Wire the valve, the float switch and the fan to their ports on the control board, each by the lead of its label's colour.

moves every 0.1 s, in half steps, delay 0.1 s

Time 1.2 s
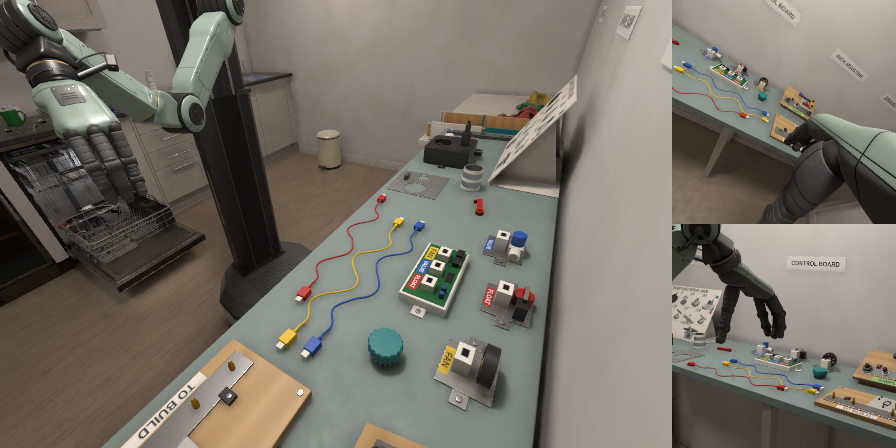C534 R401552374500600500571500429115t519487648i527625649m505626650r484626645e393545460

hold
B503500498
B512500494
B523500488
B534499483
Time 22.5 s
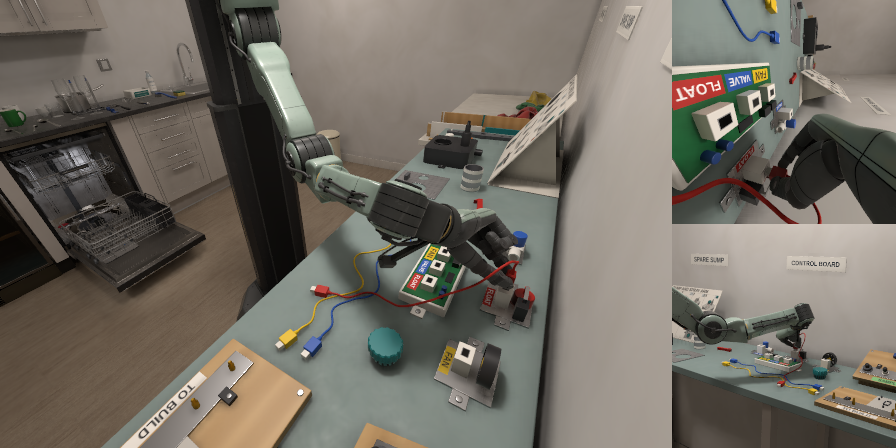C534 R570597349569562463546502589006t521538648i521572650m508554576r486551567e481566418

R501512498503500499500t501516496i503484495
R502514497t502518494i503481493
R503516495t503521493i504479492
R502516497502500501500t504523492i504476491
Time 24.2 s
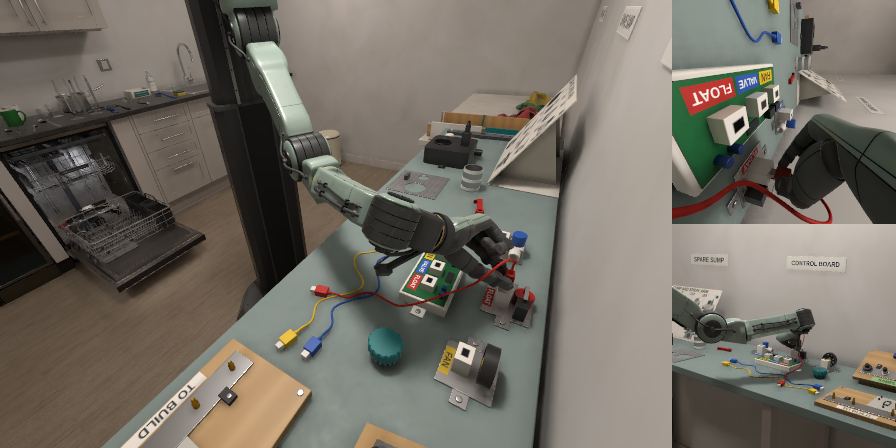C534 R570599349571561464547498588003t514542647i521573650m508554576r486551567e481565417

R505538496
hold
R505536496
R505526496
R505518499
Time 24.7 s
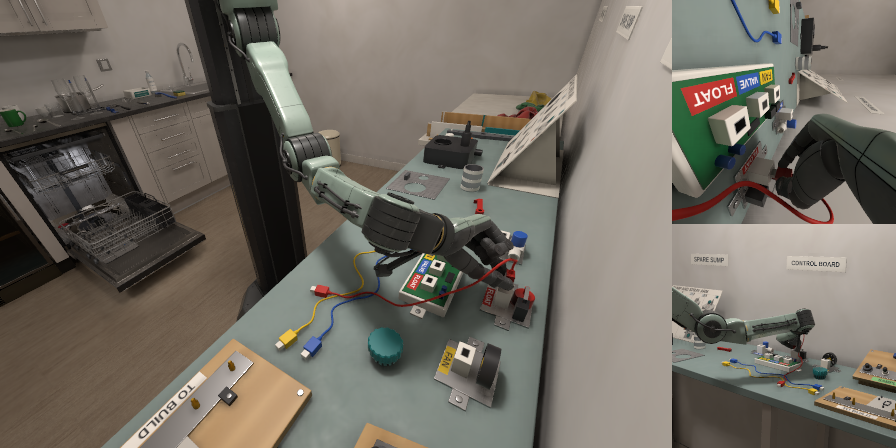C534 R570599349571561465547497588003t514542647i521573650m508554576r486551567e481565417

R505510499
R504502500
R503502499
R503504499
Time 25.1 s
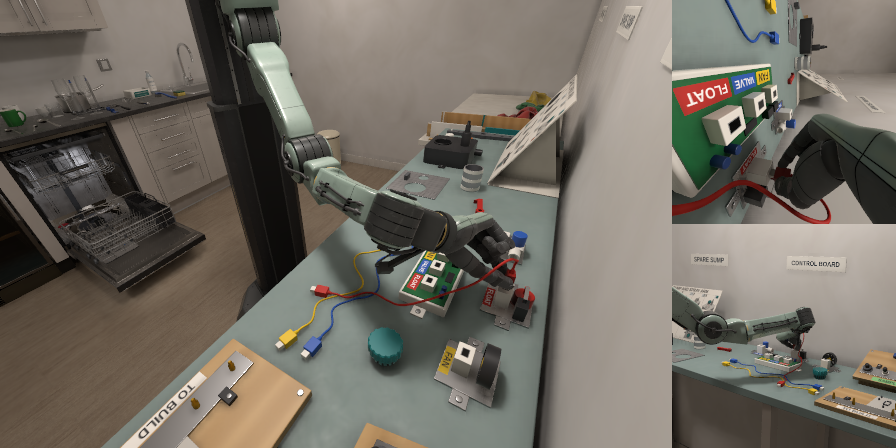C534 R570598349570562465547498588003t515541647i522573650m508554576r486551567e481565417

hold
hold
R503506499500504500500t508529488i506466484
R503508499500510500500t507527489i505469486
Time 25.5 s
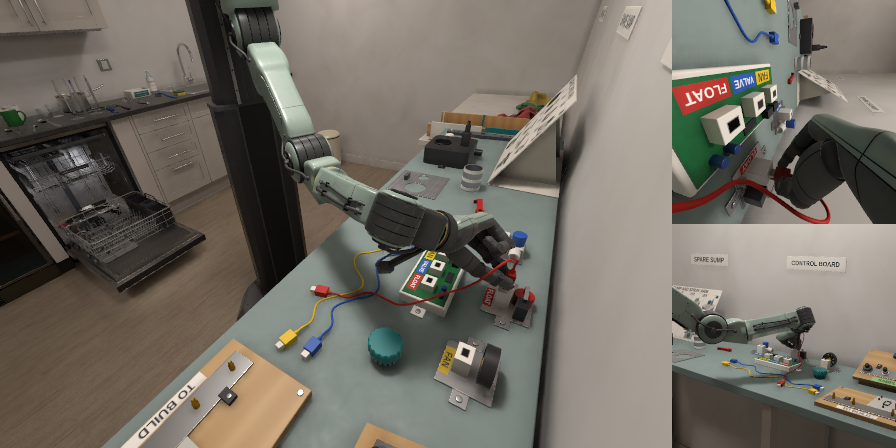C534 R570598349569562464548498588003t514541647i522573650m508554576r486551567e481566417

R503510502500514500500t507526490i505470487
R503510502500514500500t508524491i505471488
R504512500499514502500t508523492i504472489
R504512500499514502500i505473489
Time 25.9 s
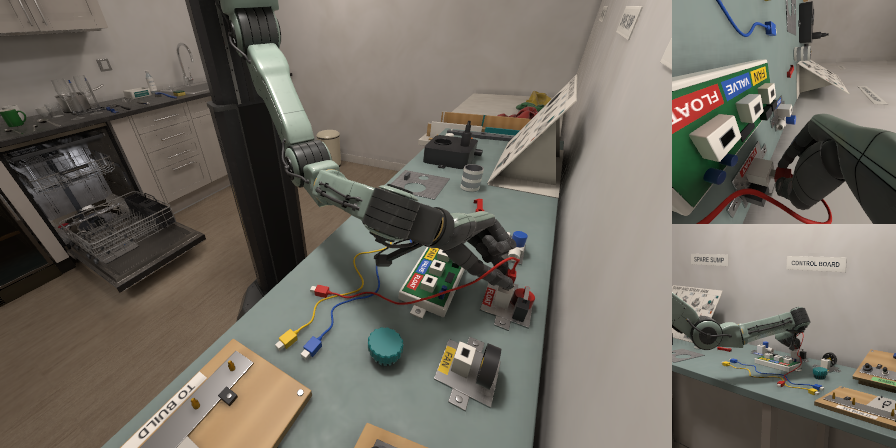C534 R570599349565562456557498582003t513541647i521572650m508554575r486551567e480571422

R504512500500514500500t509523492i505474489
R503514499500510500500t509522493
R502516497502500501500
R501518494502492501500
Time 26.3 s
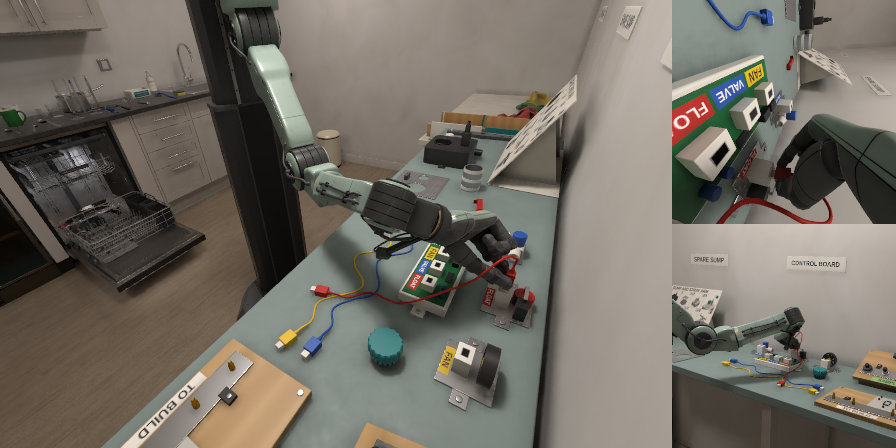C534 R571599350564562454560498580003t513541647i523572650m508554576r486551567e479574425

R500518493500490500500
hold
R500518496501498503500
hold
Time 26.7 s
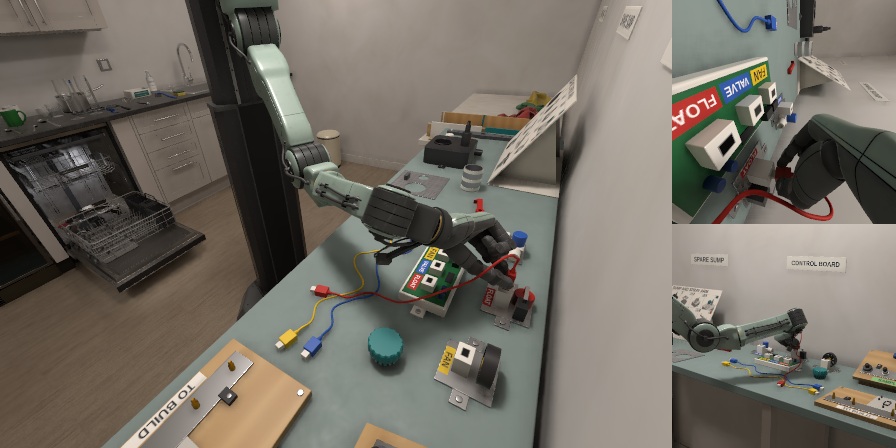C534 R570599349566562456557498582002t513542646i523573650m508554576r486551567e480572423

hold
R501522494507498500500t511529488i504466484
R498526492512498495500t512531487i505464482
R498528492512500495500t511531487i505462482
